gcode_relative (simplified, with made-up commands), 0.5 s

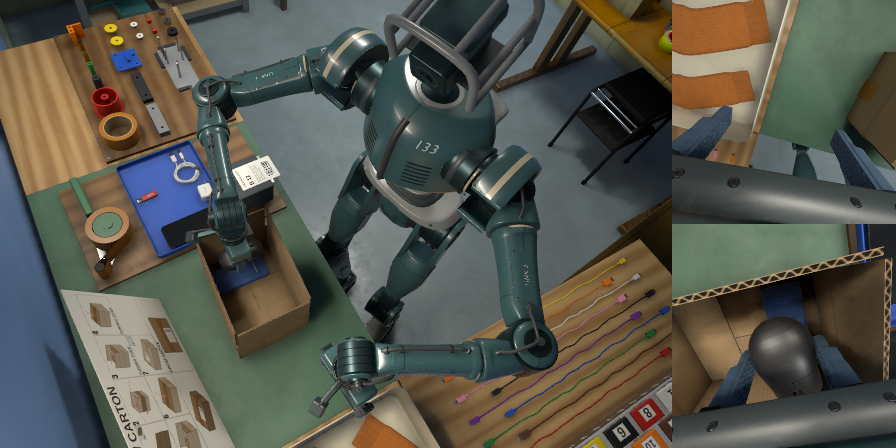R 463 -144 143, 0 -1 -100, -30 -95 1, 63. L 510 256 247, -1 0 -100, -17 -99 0, 110. Base. Camera 742 317 1268, -41 -28 -87, -71 70 11

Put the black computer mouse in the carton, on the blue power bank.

T1 G91 G1 X-1.5 Y-7.0 Z-92.0 A0.0 B0.0 C0.0 S51.5
